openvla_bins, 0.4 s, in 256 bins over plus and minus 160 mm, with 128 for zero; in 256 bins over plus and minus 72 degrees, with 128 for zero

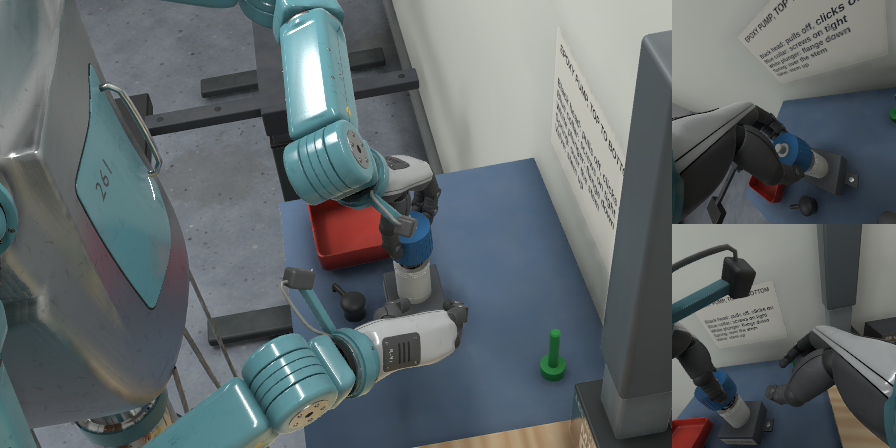R 97 89 986, 19 -21 96, 98 1 -19, 20, tips 15 22 125, 16 71 125, 6 44 74. L 87 10 1082, 13 68 72, -54 66 -52, 45, tips 15 -16 124, 21 -76 125, 4 -77 125. Camera 955, -13 -68 -72

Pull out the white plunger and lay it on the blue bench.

118 112 139 128 132 133 54 128 128 128 128 128 128 128 128 128 124 99 98 125 132 131 80 129 128 128 128 128 128 128 129 128
